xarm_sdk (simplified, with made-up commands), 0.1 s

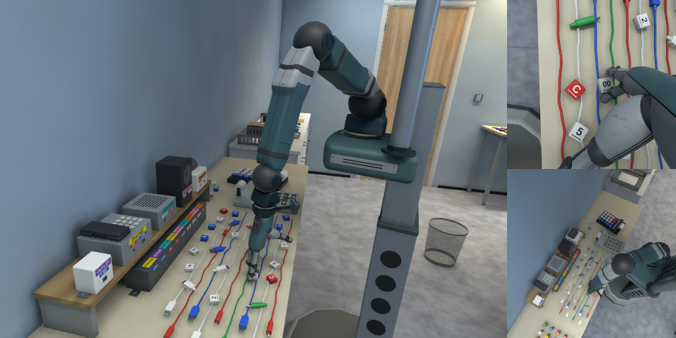R 203 373 856, -30 -52 -80, 40 70 -60, 96, tips 20 -13 123, 26 141 100, 4 113 124. Base. Camera -61 1110 1373, 40 -86 -32, -90 -43 5
arm.set_servo_cartesian([203.4, 373.2, 855.5, -143.2, 0.0, 150.3])
arm.set_gripper_position(850)
arm.move_thumb(20.0, -13.0, 122.8)
arm.move_index(26.4, 141.3, 100.0)
arm.move_middle(4.0, 113.1, 124.4)
base.move(0.0, 0.0, 0.0)

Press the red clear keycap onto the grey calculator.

arm.set_servo_cartesian([184.9, 388.7, 855.3, -143.2, 0.0, 130.2])
arm.move_thumb(20.0, -13.0, 123.1)
arm.move_index(26.2, 141.0, 100.5)
arm.move_middle(4.0, 113.3, 124.3)
